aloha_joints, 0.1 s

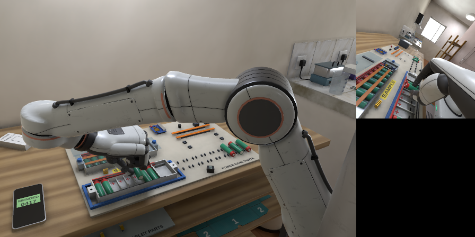R joints -62 24 86 -93 138 88, 430 327 885, 19 -25 -95, 22 -93 29, 2, tips 21 50 177, 22 83 178, 9 64 90, -15 60 80, -31 60 72. Torso joints 294. Base. Camera -213 385 1360, 86 -23 -45, -24 -97 4
[-1.080, 0.411, 1.503, -1.615, 2.414, 1.540, 0.01, 0.021, 0.050, 0.177, 0.022, 0.083, 0.178, 0.009, 0.064, 0.090, -0.015, 0.060, 0.080, -0.031, 0.060, 0.072, 0.294, 0.000, 0.000, 0.000]

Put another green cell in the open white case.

[-1.080, 0.410, 1.505, -1.609, 2.409, 1.544, 0.00, 0.022, 0.060, 0.174, 0.023, 0.075, 0.175, 0.009, 0.063, 0.090, -0.015, 0.060, 0.079, -0.031, 0.059, 0.073, 0.294, 0.000, 0.000, 0.000]
